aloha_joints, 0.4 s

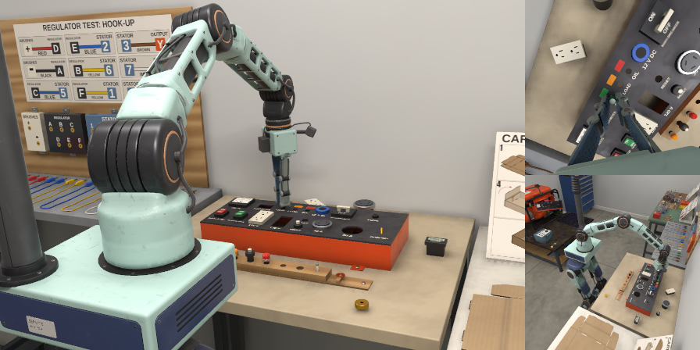R joints -14 60 -15 63 15 59 44, 669 71 93, 0 0 -100, -71 -71 0, 15. Torso joints 417. Base. Camera -578 -494 560, 86 43 -28, 43 -90 -6
[-0.249, 1.048, -0.269, 1.091, 0.267, 1.033, 0.760, 0.11, 0.417, 0.000, 0.000, 0.000]

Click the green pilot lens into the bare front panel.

[-0.246, 1.072, -0.265, 1.078, 0.269, 1.028, 0.760, 0.05, 0.417, 0.000, 0.000, 0.000]
